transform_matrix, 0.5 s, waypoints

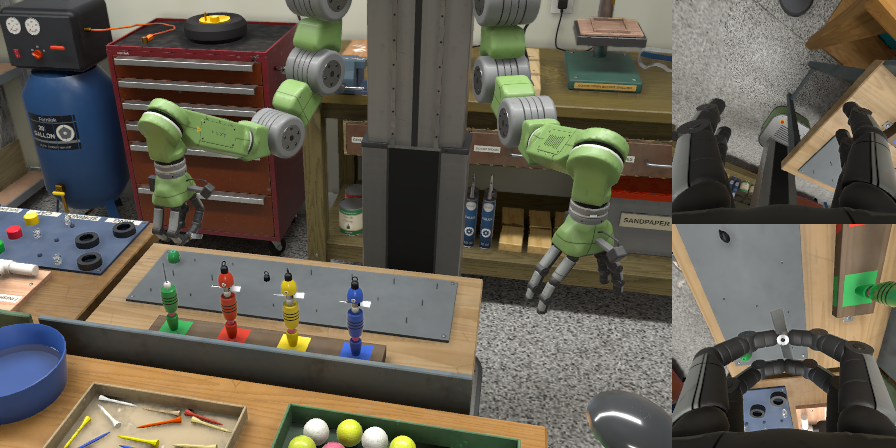R 472 -400 138, 0 0 -100, 99 -11 0, 7, tips 18 -12 130, 18 11 130, -18 6 130, -18 -6 131. L 538 365 162, 0 1 -100, 53 -85 -1, 126, tips 18 74 147, 18 -74 147, -18 -74 147, -18 74 147. Base. Camera 1589 222 871, -84 -22 -50, -24 97 -2
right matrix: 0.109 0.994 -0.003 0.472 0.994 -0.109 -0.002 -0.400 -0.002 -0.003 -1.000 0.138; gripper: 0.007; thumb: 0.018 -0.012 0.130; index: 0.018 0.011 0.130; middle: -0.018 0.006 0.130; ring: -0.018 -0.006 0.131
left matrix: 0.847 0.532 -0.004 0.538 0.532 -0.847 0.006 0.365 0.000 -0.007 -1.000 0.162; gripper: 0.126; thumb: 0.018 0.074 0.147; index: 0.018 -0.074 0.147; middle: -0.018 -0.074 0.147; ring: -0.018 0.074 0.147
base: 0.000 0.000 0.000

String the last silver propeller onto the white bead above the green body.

right matrix: 0.180 0.984 0.003 0.589 0.984 -0.180 0.001 -0.386 0.002 0.003 -1.000 0.192; gripper: 0.000; thumb: 0.018 -0.007 0.127; index: 0.018 0.003 0.126; middle: -0.018 -0.003 0.125; ring: -0.018 0.003 0.125
left matrix: 0.847 0.532 -0.003 0.538 0.532 -0.847 0.004 0.365 -0.001 -0.005 -1.000 0.162
